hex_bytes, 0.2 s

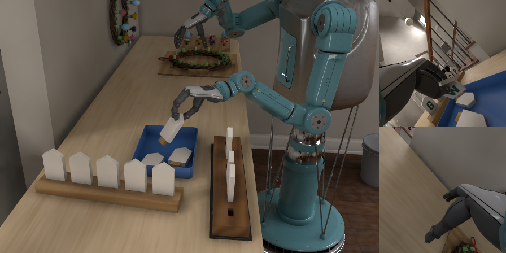R 17 455 1664, 0 100 0, -100 0 -7, 96, tips 15 -12 123, 21 106 124, 4 106 125. L -20 521 1104, -57 77 -29, 68 64 36, 8, tips 15 -37 123, 23 -60 125, 6 -60 125. Base. Camera 658, 1 45 89, 100 -2 0

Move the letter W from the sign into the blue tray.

800800800800800800000800800800800800800800800800A2089D85092777A770FFF800800800800800800800800800800800800
